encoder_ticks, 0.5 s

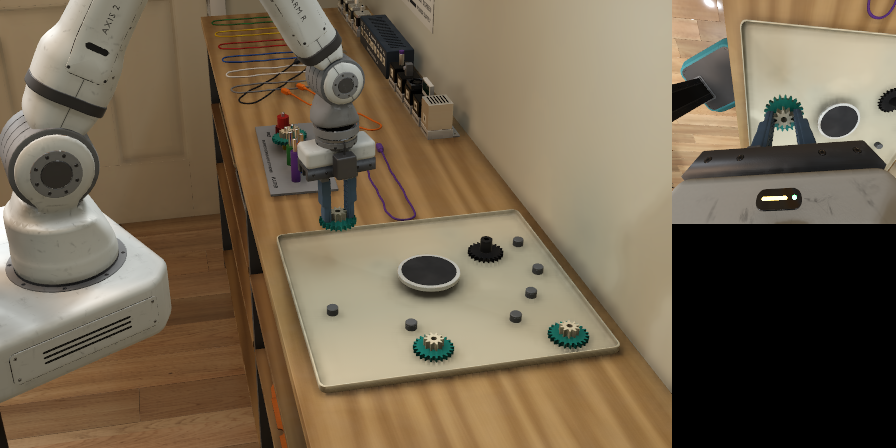R joints 15 25 126 0 29 94, 463 -111 120, 1 0 -100, 95 -32 1, 27. Torso joints 580. Base. Camera -367 -1116 837, 55 67 -49, 77 -64 -1
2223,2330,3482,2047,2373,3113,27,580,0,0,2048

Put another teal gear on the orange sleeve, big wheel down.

2049,2351,3379,2056,2455,3303,17,580,0,0,2048
